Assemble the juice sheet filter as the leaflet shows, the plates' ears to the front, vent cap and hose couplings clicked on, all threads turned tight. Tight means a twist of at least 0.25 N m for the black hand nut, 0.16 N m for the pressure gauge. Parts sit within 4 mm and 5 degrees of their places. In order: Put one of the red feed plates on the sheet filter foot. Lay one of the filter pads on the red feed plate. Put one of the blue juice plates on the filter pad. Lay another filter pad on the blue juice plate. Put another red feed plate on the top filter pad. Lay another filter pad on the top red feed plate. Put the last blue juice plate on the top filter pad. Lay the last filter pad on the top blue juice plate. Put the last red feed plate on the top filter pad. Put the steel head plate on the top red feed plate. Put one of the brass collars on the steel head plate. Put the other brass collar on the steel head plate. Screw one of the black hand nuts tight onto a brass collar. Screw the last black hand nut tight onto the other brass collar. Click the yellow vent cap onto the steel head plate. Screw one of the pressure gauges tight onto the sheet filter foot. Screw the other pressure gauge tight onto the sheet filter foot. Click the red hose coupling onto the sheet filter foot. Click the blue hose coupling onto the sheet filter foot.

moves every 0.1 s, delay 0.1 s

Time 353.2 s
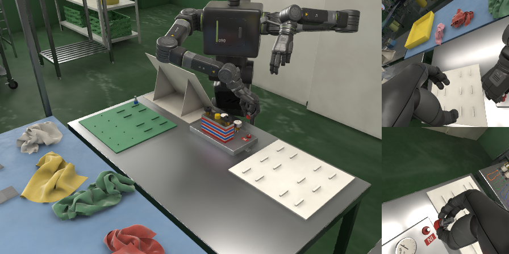C531 R566707609500600501595501468013t514532623i524560625m506560625r490543556l478542550e473640647 L587644603500600500540500592049t515485624i524421625m506421625r490460566l478461559e671610651

R500537496
R498529499
R498516501
hold
hold
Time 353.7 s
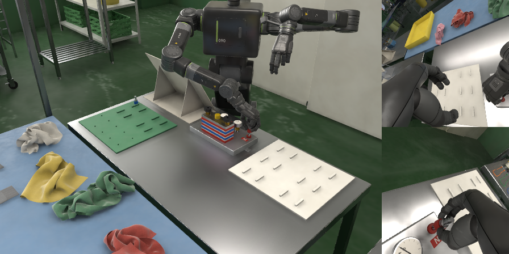C531 R566719607500600500595500468013t514532623i524560625m506560625r490543556l478542550e476649648 L587644603500600500540500592049t515485624i524421625m506421625r490460566l478461559e671610651

hold
hold
hold
R497499502
hold
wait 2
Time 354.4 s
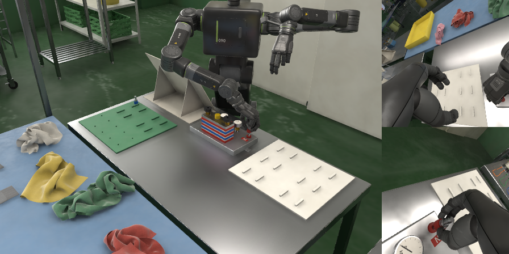C531 R565720608500600500595500468013t514532623i524560625m506560625r490543556l478542550e476649648 L587644603500600500540500592049t515485624i524421625m506421625r490460566l478461559e671610651

hold
R500501501
R500503501t504521493
R500504501
R499504501e502500500
R499505501e502500500
R499505501
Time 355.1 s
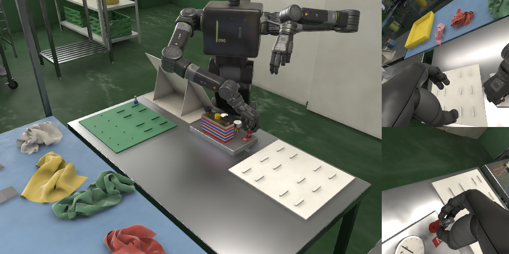C531 R565722607500600500595500468013t515532624i524560625m506560625r490543556l478542550e476649648 L587644603500600500540500592049t515485624i524421625m506421625r490460566l478461559e671610651

R500505501
R499505502
R499507502
R499508502
R499508501
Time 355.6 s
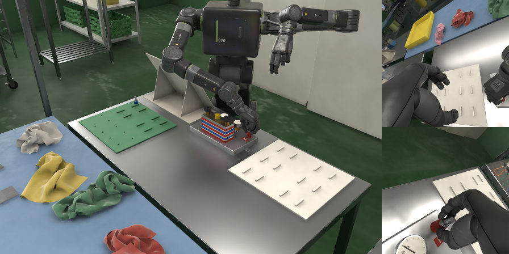C531 R565724607500600500595500468013t515532624i524560625m506560624r490543556l478542550e477651649 L587644603500600500540500592049t515485624i524421625m506421625r490460566l478461559e671610651

R499510502
R499511502
R499512502
R499512502t503522492i498490497m499490496
hold
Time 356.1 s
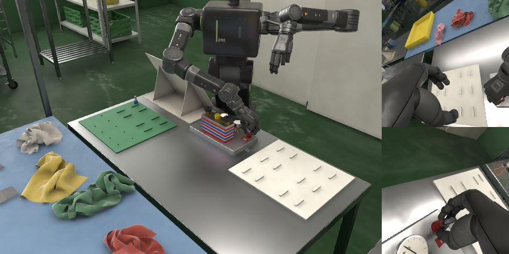C531 R566726607500600500595500468013t514531624i524559624m506559624r490543556l478542550e478652649 L587644603500600500540500592049t515485624i524421625m506421625r490460566l478461559e671610651

hold
R498508501
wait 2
R498505501
R498502501
R498499501
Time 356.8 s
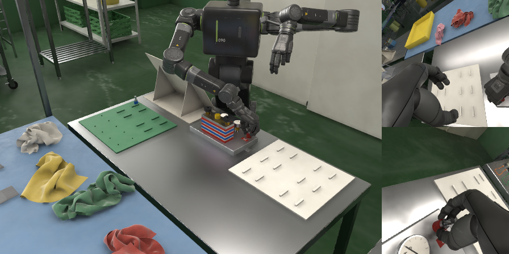C531 R566725608500600500595500468013t514530624i524559625m505558624r490543556l478542550e478652649 L588644603500600500540500592049t515485624i524421625m506421625r490460566l478461559e671610651

R498497501
R499497501
hold
Ri498489496
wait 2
Rt502511497i498494498m500495498
Rt499500500i499500500m500500501
Rt500499500i500501500m500501500
Rt500499500i500502500m500502500
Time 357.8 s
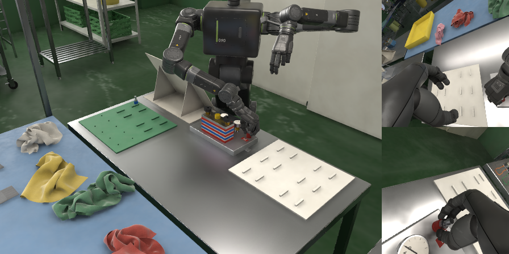C531 R566725608500600500595500468017t514529624i524561625m505560625r490543556l478542550e477651649 L587644603500600500540500592049t515485624i524421625m506421625r490460566l478461559e671610651

Rt500499499m500502499
Rt500498500i500503500m500503500
Rt501494500i500508500m500507500r500500503l500499503
Rt501496501i500508500m501507501r500499503
Ri500505500r500498507l501498506
Rr500499504l500499503
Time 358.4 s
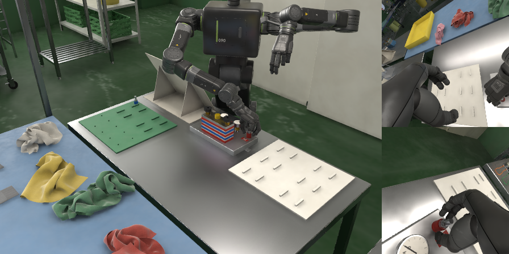C531 R565725607500600500595500468030t515524624i524569625m506568625r490541560l478540554e477651649 L587644603500600500540500592049t515485624i524421625m506421625r490460566l478461559e671610651

R499490501r500499503
R499473501m500501500r500500502l500500502
R499457501500501500500e492473494
R499448501r500500502e491467494
R495446502500502500500t500499500i500501500m500502500r500500502l501500502e489467496
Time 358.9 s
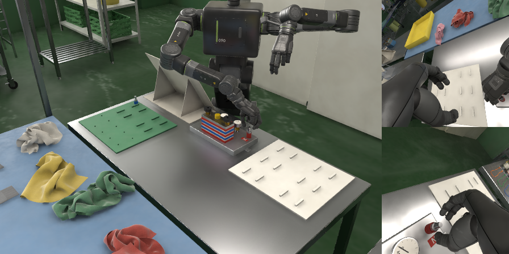C531 R565707607500600500594500467031t515524625i524570625m506569626r490541564l478540558e474642647 L587644603500600500540500592049t515485624i524421625m506421625r490460566l478461559e671610651

R487447503r500500502e481469501
R473458506500502500500e471475507
R458473510e460484515
R448485514501501500500e455491521
R445489516501501500500e452493527
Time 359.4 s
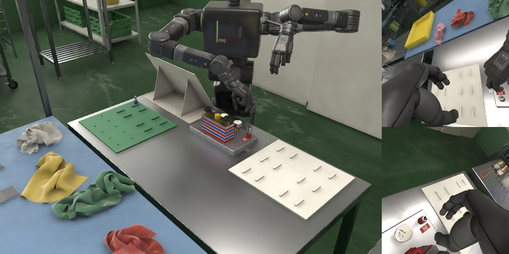C531 R547692612500600500593500464033t514523625i524570625m506571626r490541566l479540559e457631652 L587644603500600500540500592049t515485624i524421625m506421625r490460566l478461559e671610651

R445491517500502500500e454493530
R446492517500502500500e457496533
R446493518e461496535
R445492517501501500500
R445494517501502500500
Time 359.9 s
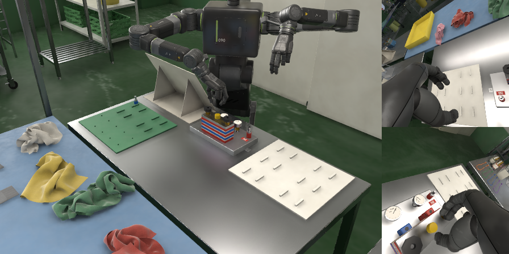C531 R522688619500600500592500461033t514523625i524570625m506571626r490541566l479540559e435628670 L587644603500600500540500592049t515485624i524421625m506421625r490460566l478461559e671610651

R445496517
R445498516500501500500
R445500515500501500500e475498545
R445502514501502501500
R445504513
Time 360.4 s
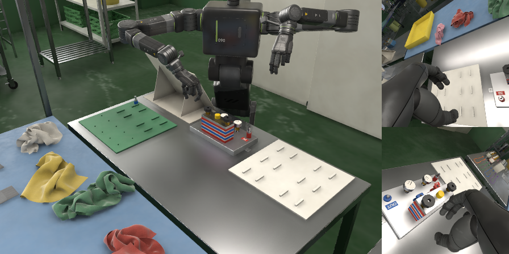C531 R493688627500600500591500458033t514523625i524570625m506571626r490541566l479540559e421628693 L587644603500600500540500592049t515485624i524421625m506421625r490460566l478461559e671610651

R445506512
R445509512
R446511511500500500500
R446513510e495499526
R446514509
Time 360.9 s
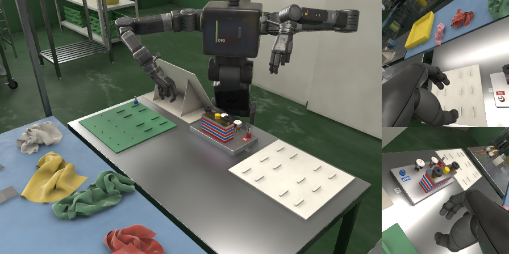C531 R465693633501600500591500458033t514523625i524570625m506571626r490541566l479540559e416630711 L587644603500600500540500592049t515485624i524421625m506421625r490460566l478461559e671610651

R446515509
R448517509
R449518508
R454517506
R460516505
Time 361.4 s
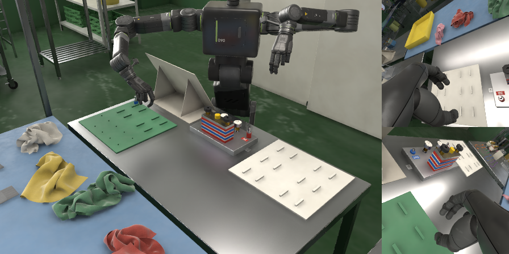C531 R436702637501600500591499458033t514523625i524570625m506571626r490541566l479540559e415632717 L587644603500600500540500592049t515485624i524421625m506421625r490460566l478461559e671610651

R472511504
R487505502
hold
hold
hold
